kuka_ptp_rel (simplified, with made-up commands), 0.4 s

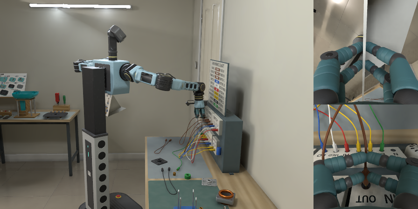R joints 31 82 -41 91 -100 78 132, 431 -507 224, 6 -4 -100, 58 82 0, 0, tips 19 -5 109, 19 7 109, -19 9 109, -19 -10 109. L joints 93 111 -85 113 -87 112 2, 246 519 360, -25 0 -97, 97 0 -25, 0, tips 19 4 129, 19 -9 129, -19 -9 130, -19 3 129. Torso joints 845. Base. Camera -916 -1800 713, 59 78 -21, 80 -60 1

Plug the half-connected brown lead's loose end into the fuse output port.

R: PTP_REL {A1 1.84, A2 -2.89, A3 0.36, A4 -3.75, A5 -1.63, A6 1.80, A7 -2.06}
L: PTP_REL {A1 -0.02, A2 -0.27, A3 -0.01, A4 -0.09, A5 0.02, A6 0.03, A7 0.20}
